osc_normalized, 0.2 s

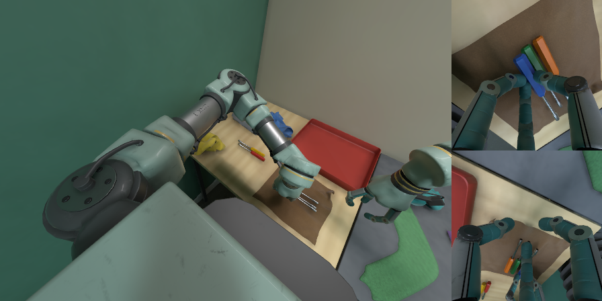R 492 -177 105, 0 0 -100, -99 16 0, 40, tips 0 -28 147, 24 14 147, -24 14 146. L 424 35 43, 29 -2 -96, 96 -4 29, 8, tips 0 19 146, 6 -6 146, -6 -6 147. Base. Camera 86 48 589, 49 41 -77, 64 -77 0

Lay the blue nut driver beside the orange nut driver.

[0.000, 0.000, 0.000, 0.000, 0.000, 0.000, 0.44, 0.000, 0.000, 0.000, 0.000, 0.000, 0.000, 0.000, 0.000, 0.000, 0.002, 0.002, -0.033, 0.000, 0.004, 0.010, 1.00, 0.000, 0.000, 0.000, 0.000, 0.000, 0.000, 0.000, 0.000, 0.000, 0.000, 0.000, 0.000]
